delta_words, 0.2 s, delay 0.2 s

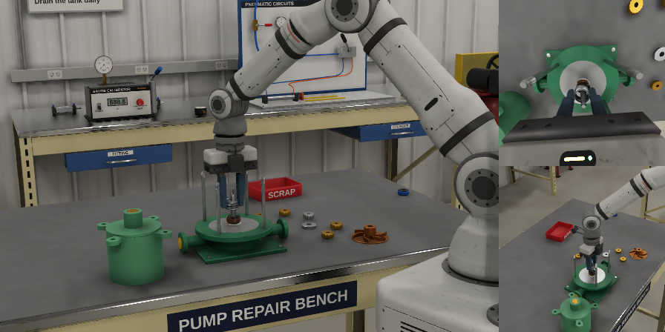R -49 436 1517, 0 100 0, 93 0 36, 29. Camera 544, -1 23 97, 100 2 0

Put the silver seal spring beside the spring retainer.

R right 2 up 70 away 1 close 11
